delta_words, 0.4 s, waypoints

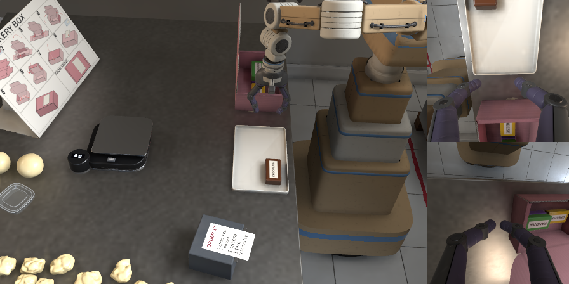R 228 1003 1511, -8 97 -24, -4 -24 -97, 5, tips 0 -11 146, 0 11 146. L 181 1015 1113, 0 100 -8, -100 0 6, 52, tips 0 34 146, 0 -34 147. Base. Camera 1114, 1 72 69, 100 -2 0

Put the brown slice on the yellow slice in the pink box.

R near 1 close 1t500500500i500500500 L right 11 down 29 near 163 cw 1 open 1t500500500i500500500 B500500500
